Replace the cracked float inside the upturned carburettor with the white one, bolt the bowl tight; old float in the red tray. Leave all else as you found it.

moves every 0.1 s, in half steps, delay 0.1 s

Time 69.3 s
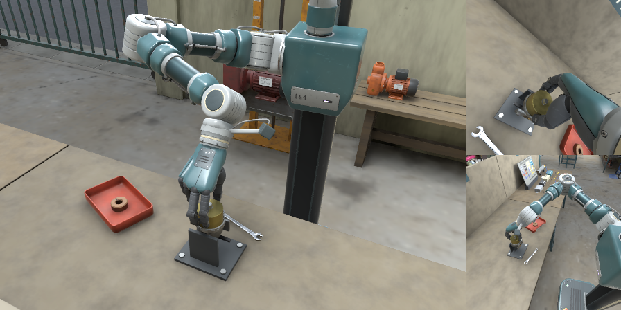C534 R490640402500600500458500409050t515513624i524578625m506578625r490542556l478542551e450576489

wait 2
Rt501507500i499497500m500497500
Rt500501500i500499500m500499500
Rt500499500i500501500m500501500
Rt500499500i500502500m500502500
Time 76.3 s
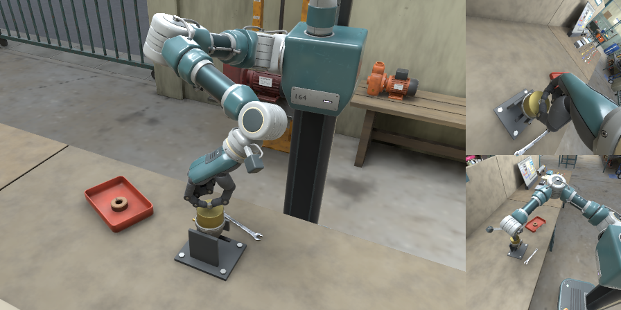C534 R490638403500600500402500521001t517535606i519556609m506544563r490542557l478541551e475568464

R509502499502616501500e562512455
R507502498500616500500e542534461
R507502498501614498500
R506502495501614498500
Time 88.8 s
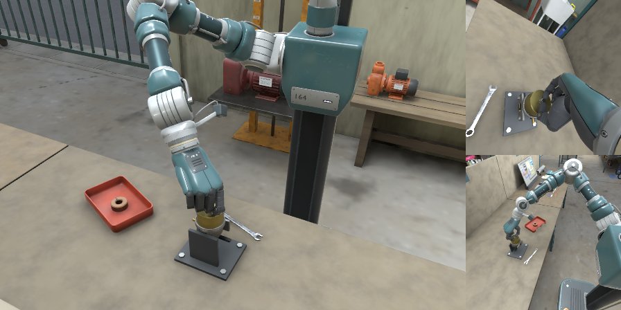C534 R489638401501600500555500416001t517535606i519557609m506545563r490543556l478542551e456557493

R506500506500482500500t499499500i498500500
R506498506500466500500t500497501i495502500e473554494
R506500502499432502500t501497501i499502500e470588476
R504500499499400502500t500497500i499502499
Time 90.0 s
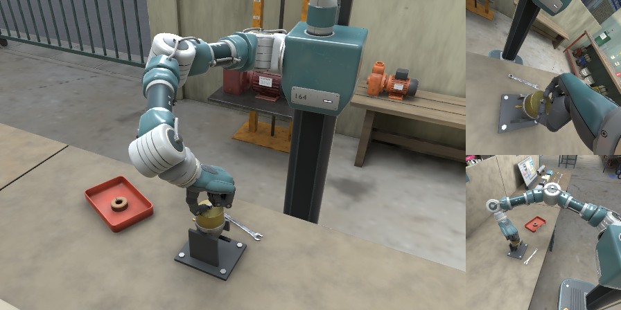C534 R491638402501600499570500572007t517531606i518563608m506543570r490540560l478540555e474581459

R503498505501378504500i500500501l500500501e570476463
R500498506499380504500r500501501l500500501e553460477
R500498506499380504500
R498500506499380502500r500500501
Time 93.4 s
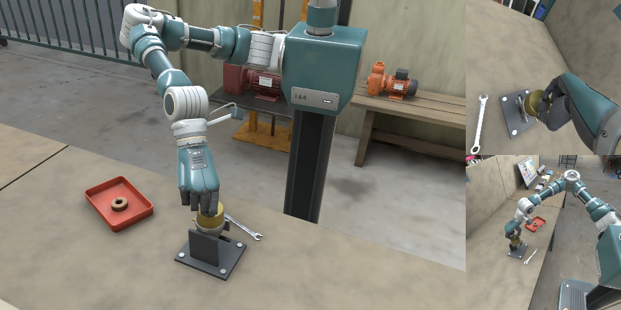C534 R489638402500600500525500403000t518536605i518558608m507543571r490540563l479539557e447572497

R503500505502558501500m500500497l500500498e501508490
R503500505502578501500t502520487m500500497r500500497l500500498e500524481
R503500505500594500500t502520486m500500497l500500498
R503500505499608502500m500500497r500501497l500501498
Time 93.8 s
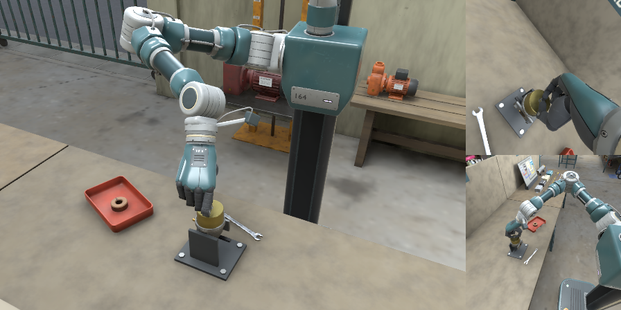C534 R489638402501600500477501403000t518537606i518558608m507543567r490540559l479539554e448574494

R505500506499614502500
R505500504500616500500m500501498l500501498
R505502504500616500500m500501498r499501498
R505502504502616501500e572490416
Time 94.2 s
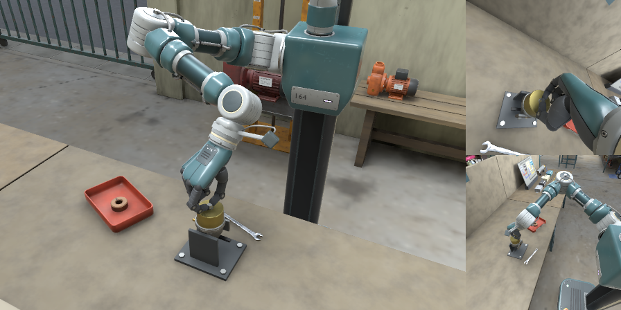C534 R490638403501600499415500447000t519536606i518558608m507544564r490541557l478541552e459571478

R506502502502616501500
R506502502502616501500e578490430
R506502502502616501500e582482440
R506502502502616501500
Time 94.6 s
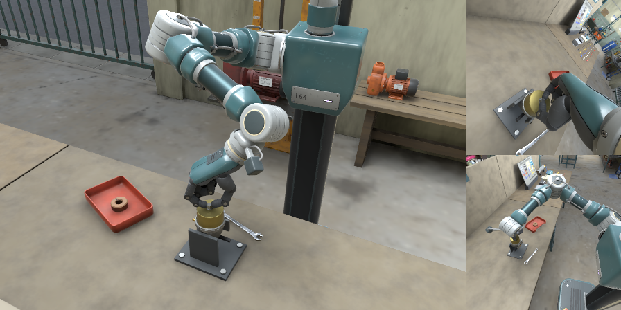C534 R491638403500600500403500524000t519536606i518558608m507544563r490542556l478541551e474568464

R504502499500616500500e554522454
R504502499501616498500
R504502499500616500500
R503502499501616498500e520538475
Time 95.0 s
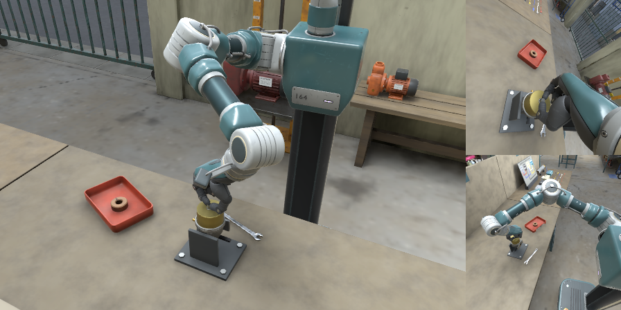C534 R491638403500600500449500586000t519536606i518558608m507544563r490542556l478541551e482573457

R503502499500616500500e516526482
R503502499500616500500
R500502500500616500500
R500502500498616499500
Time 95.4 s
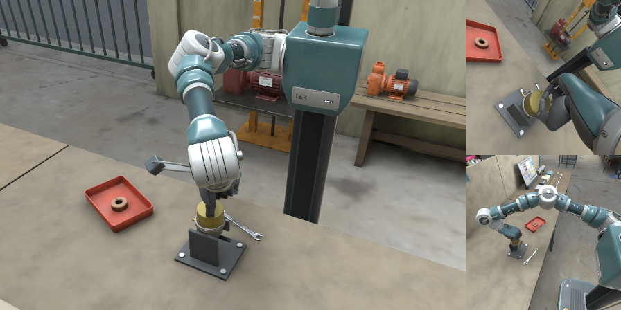C534 R492638402500600500526500597000t519536606i518557608m507544563r490542556l478541551e482578455

R497502501500616500500
R497500501500616500500
R497500501500616500500
R497500503498618499500
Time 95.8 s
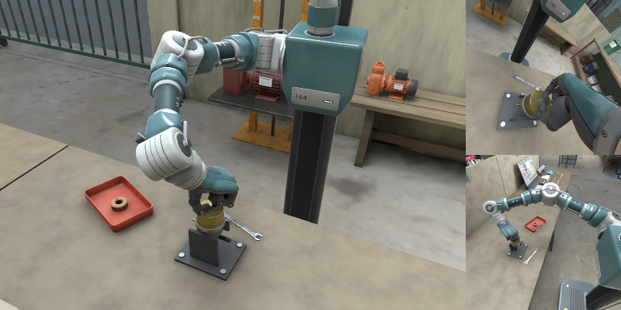C534 R491638401499600501587501549000t518536606i518558608m507544563r490542556l478541551e469578465

R499500504498618499500
R499500504498616499500e434466590
R498500506500616500500
R498500506500616500500e459460586
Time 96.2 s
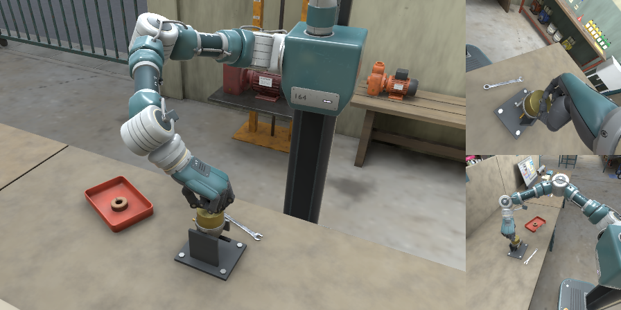C534 R490638401499600501596501472000t516536606i518558609m507544563r490542556l478541551e456571482

R498500506500614500500
R499502504497606501500
R501500504497570501500
hold
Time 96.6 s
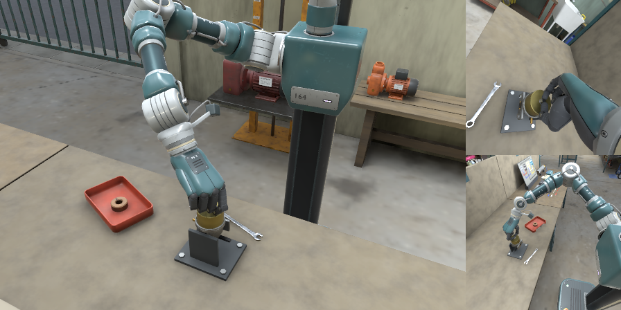C534 R490638401500600500557500418000t513537606i519556608m507544563r490542556l478541551e456558493

hold
R503500503500500500500
hold
R503498503
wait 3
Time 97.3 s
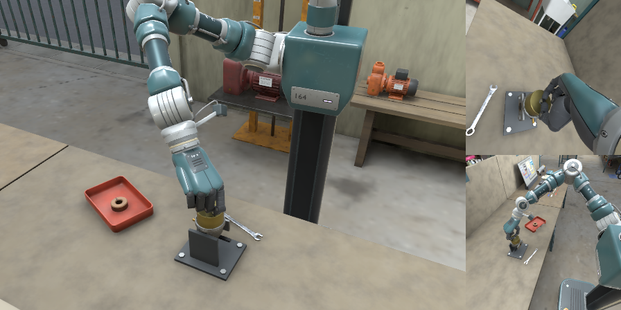C534 R490638401500600500555500417000t513537606i519556608m507544563r490542556l478541551e456557493

R503500503500498500500t505513493i502486492r500501500l500501500
R503500503500494500500t501502499i500497499r500501500l500501500
R503500503500484500500t500499500i500501500r500499500l500499500
R505500504499468502500t499498500i499502500r500499500l500499500e476550495
R504500501500442500500t500498500i500502500
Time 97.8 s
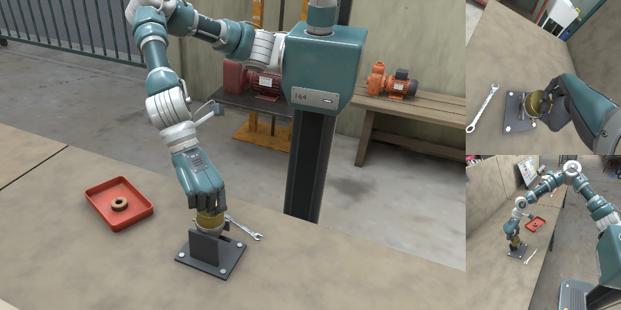C534 R490638402500600500564500423001t513535606i519558608m507544563r490541556l478541551e454562492

R504500501500420500500t501497500i500502500
R504500499500402500500t500496500i499504499
R506500500498394499500t500497500
R508500500499390497500t501499500m500500502r500500502l501500501
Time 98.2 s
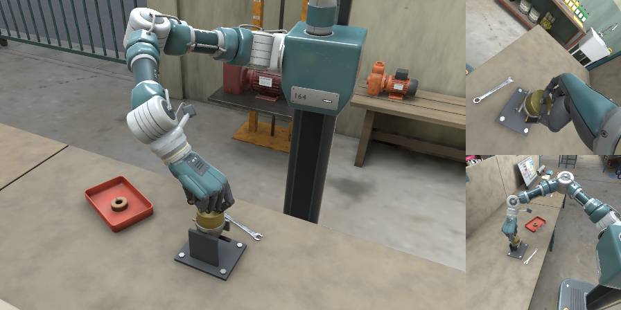C534 R490638401499600500597501475007t513531606i518562607m507544563r490541556l478541551e454575482

R507500504501390498500t503500500m500500506r500499504l501500503
R507498504502388501500m500498507r500499503l501499503e577524409
R505498504499388502500t503500500m500499507r500499506l501499506e584514413
R505498504499388502500m500500505
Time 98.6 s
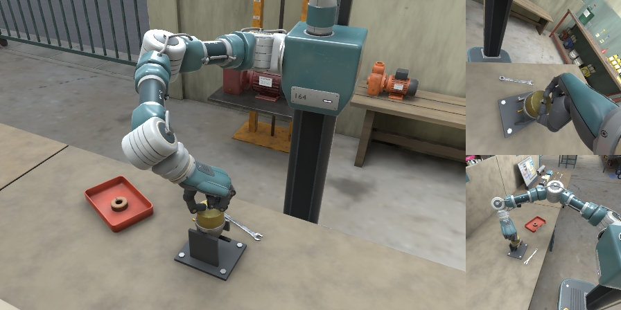C534 R491638401500600500587500550007t516531606i518563607m507543570r490540561l479540555e467581465

R505500506499390502500r500500504
R504500508501390503500r500500502l500500502e572498451
R502498507501390503500m499500501r500500502e566478464
R501498504501418503500t500500501i500500501
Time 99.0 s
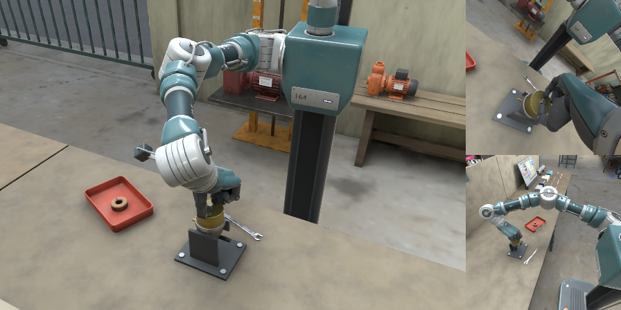C534 R492639402501600500528500596007t517531606i518563607m506543573r490540565l479539559e480580456

R501498503499460502500m500500501
hold
Re508496496
hold
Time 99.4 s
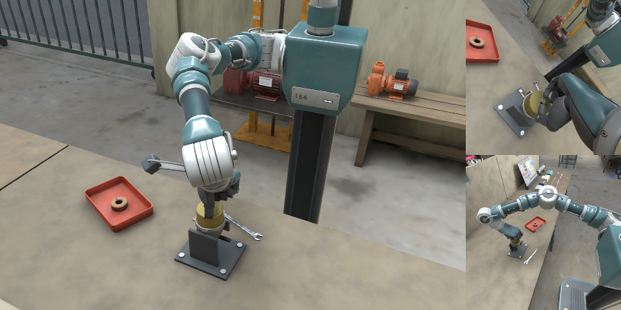C534 R491638403500600500511500599007t517531607i518563608m506543574r490540566l479539559e483577455

hold
hold
Rt500502500i500498500
Rt500505500i500495500
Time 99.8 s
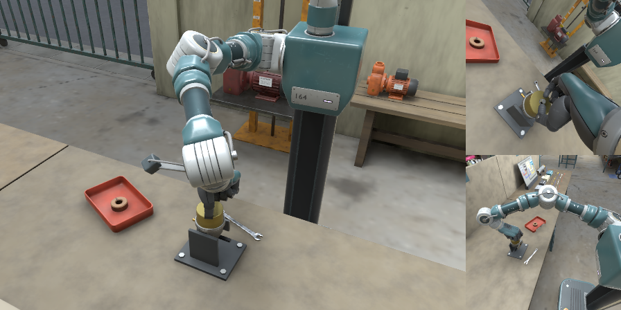C534 R491638402500600500511500599006t517532607i518563608m506543574r490540566l479539559e483577455

hold
Rt500499499i500495500
Ri501495500
Ri501495500
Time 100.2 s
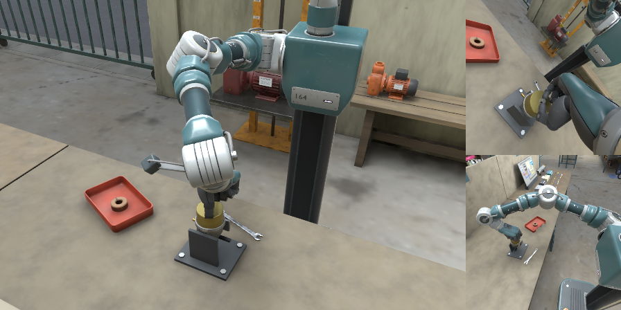C534 R491638402500600500511500599003t517532606i518557608m507543574r490540566l479539559e483577455

Rt501503498i501498498
Rt502513494i502490493m500500498r500501498l500500498
Rt503521489i504483487m500500497r500500497
Rt503522487i504480485m500500497r500500497l501500497
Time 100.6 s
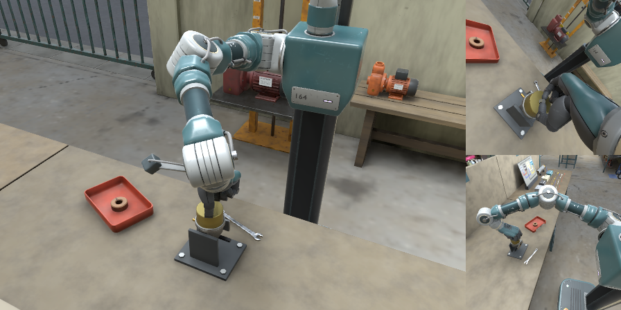C534 R491638402500600500511500599001t518534606i519556608m507543572r490540564l478539558e483577455

Rt503522487i505478484m500500497r500500497
Rm500500497r500500497l501501498
R501500503500502500500t503522486m500500497r500500497l501501498
R502500501500512500500m500500497r500500497l500500498
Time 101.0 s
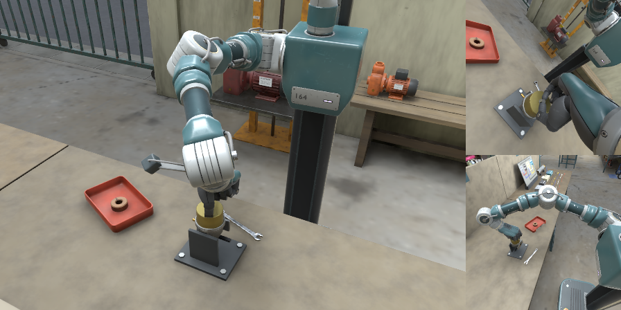C534 R491638402500600500511500599001t518534606i518556609m507543569r490540561l479540555e483577455

R502500501500526500500i505478483m500500497l500500498
R502500501500542500500m500500497r500501497l500500498
R502500501500554500500
R502500501499562502500i505478482m500501498l500501498
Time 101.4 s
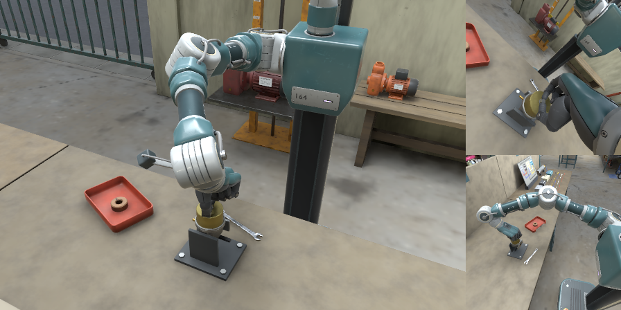C534 R491638402500600501536499593000t517534606i519556609m507543565r490541558l479540553e481579456

R502500501497566501500
R500500500497568501500m500501498r500501499
R500500500500566500500
R502500501500544500500
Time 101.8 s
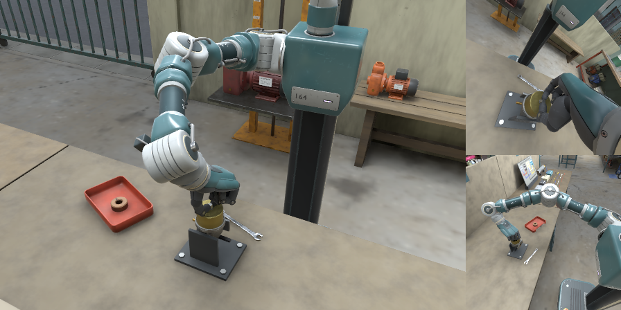C534 R491638402500600501574500568001t516535606i519557609m507545563r490542557l478541551e473579461

R502500501498520499500r499501499l500501500
hold
hold
R500500500499542502500e476488524
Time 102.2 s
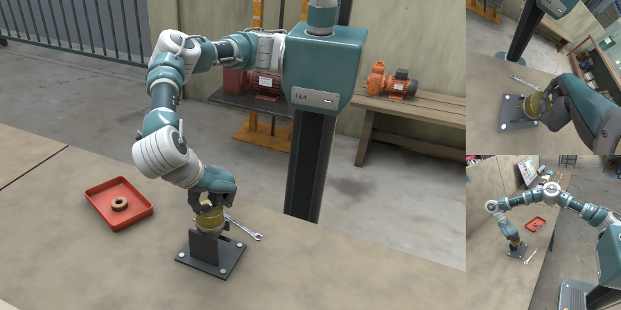C534 R491638402500600500579499561001t515535606i519557609m507545563r490542556l478542551e471579462

R500500500499578502500
R499498502500568500500
hold
hold
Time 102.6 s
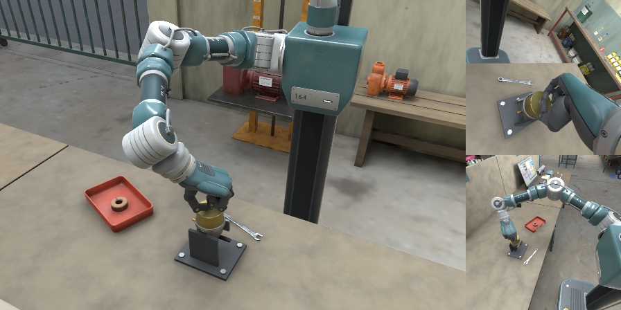C534 R491638401501600501596499527000t514535606i519556609m507545563r490542556l478542551e464576469

hold
R499498502499544502500
R497498501499578502500
R499498504500568500500
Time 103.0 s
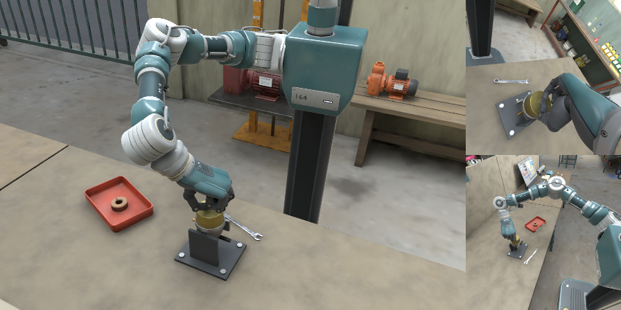C534 R491638401500600501600500502000t514535606i519556609m507545563r490542556l478542551e460573475

Rt507521487r500501500
hold
Rt509521486
hold
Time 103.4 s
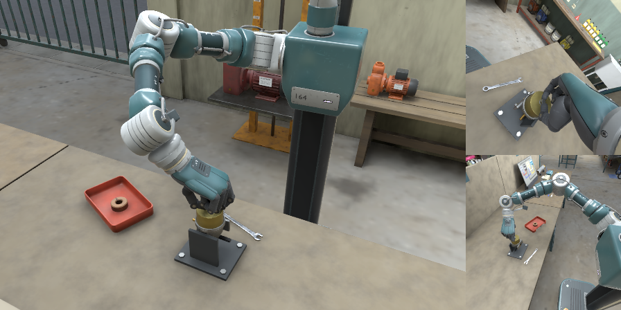C534 R491638401500600501599500489000t514535606i519556609m507545563r490543556l478542551e458572478

R499500502499524502500
R497500503499564502500
R498500506499574502500e470480556
R500498506500546500500
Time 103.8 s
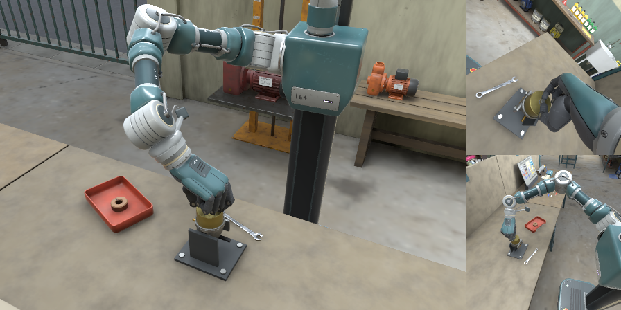C534 R490638401500600500591500458000t514535606i519556609m507545563r490543556l478542551e455569485

hold
hold
hold
R500500506499546502500
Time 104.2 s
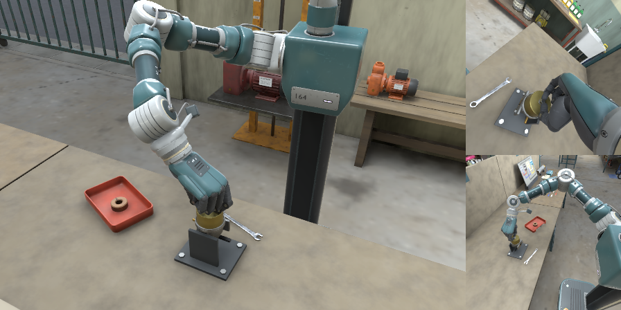C534 R490638401500600500588500452000t514535606i519556608m507545563r490543556l478542551e454569487

R498500508499584502500
R499500510500572500500
hold
R504500508500506500500t510520486
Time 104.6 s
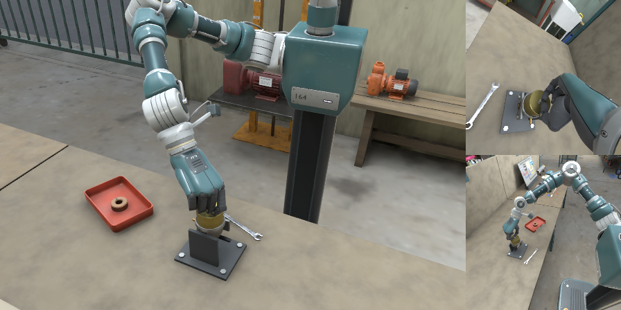C534 R489638401500600500562500421000t513537606i519555608m507545563r490543556l478542551e455559492

hold
hold
hold
R503498503500500500500
hold
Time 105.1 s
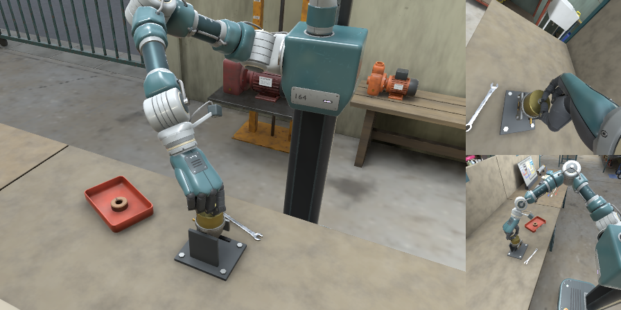C534 R489638401500600499561499421000t514537606i519555608m507545563r490543556l478542551e455559492

hold
Rt510520486i505481484
Rt509518488i504482486
Rt504509495i502491494
Rt499500500i501500500
Rt499499500i500501500
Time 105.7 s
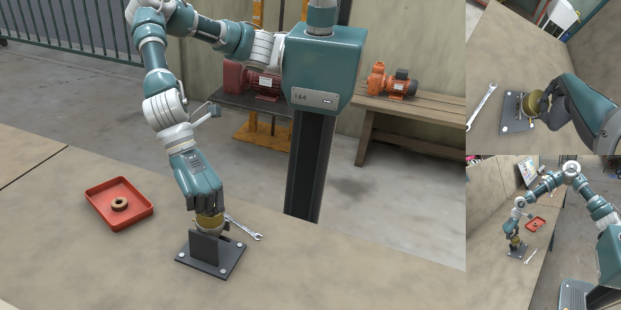C534 R489638400501600499561499421000t515537606i519555608m507545563r490543556l478542551e455559492

Rt500497500i499502500
Rt501497500i500502500
Rt501495500i500503499
Rt501491501i499510499m500499505r500498503l501498503
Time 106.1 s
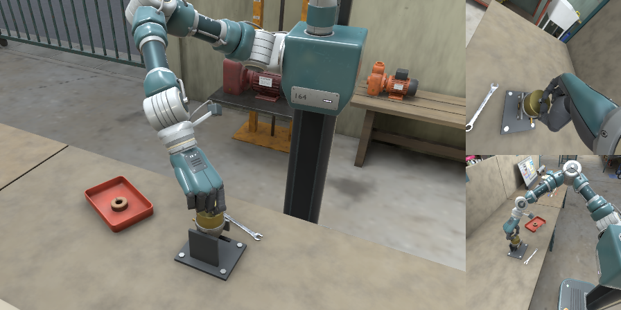C534 R489638401501600499561499421003t515534606i519558608m507545563r490543556l478542551e455559492

Rt501487500i498515499m500499506r500499503l500499503
Rt501488501i498514500m500500506r500498506l501498505
Ri499508500m500500506r500500504l500499503
Rt501497500m500500505r500500504l500500503
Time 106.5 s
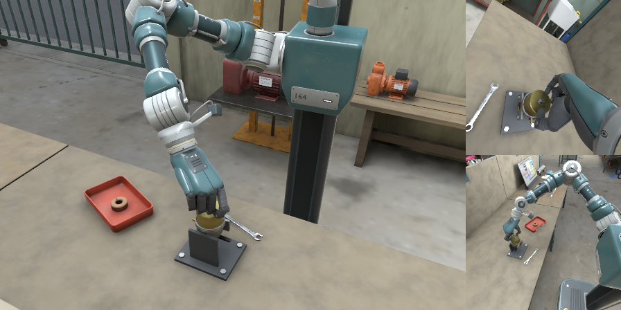C534 R489638401501600499561499421024t516520607i517574607m507544570r490541562l478540556e455559492

Rr500500502l500500502
R503484503m500500502r500500502
R505464506502498501500r500500502l501500501e495500511
R508432515l501500501e494488525
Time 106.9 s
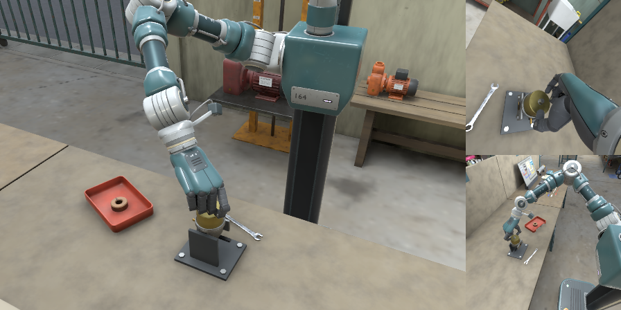C534 R490635401500600500562500421025t517519607i517575607m507544574r490541565l478540558e455558493

R510408522r500499501e499474535
R516396536499500502500r500499501l500499501e504460547
R521400546
R519420546
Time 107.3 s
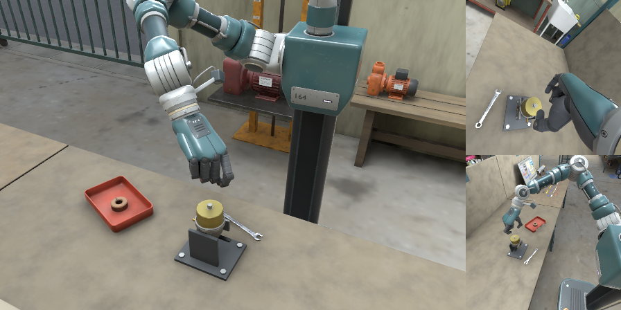C534 R492616407500600500562500421025t517519607i517575607m507544574r490540566l478539559e456551502

R515442534
R509468519
hold
R503498503
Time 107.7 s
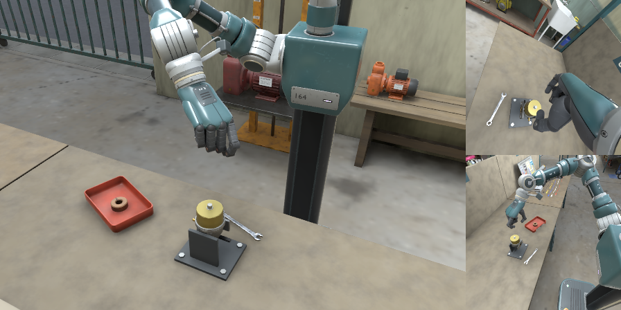C534 R494608412500600500562500421025t517519607i517575607m507544574r490540566l478539560e456548507

hold
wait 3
R504498499
hold
hold
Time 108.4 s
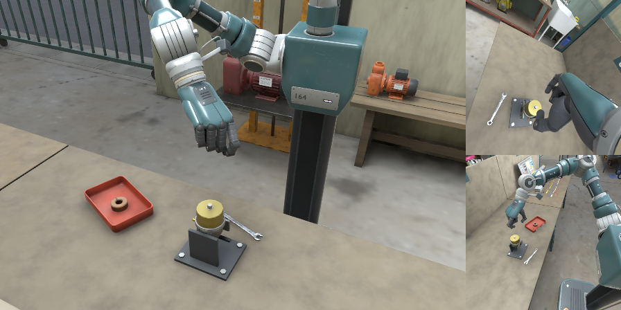C534 R494608412500600500562500422025t517519607i517575607m507544574r490540566l478539560e456548507

hold
hold
hold
hold
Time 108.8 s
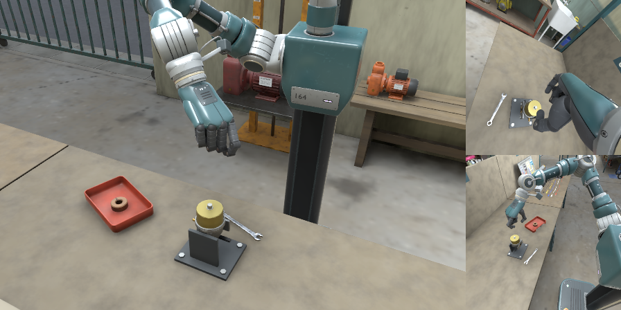C534 R494608412500600500562500422025t517519607i517575607m507544574r490540566l478539560e456548507

hold
hold
hold
hold
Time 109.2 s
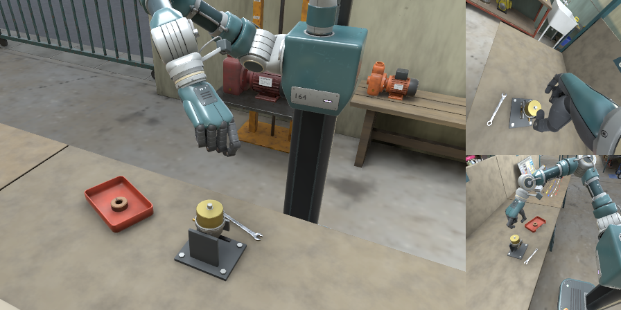C534 R494608412500600500562500422025t517519607i517575607m507544574r490540566l478539560e456548507

done
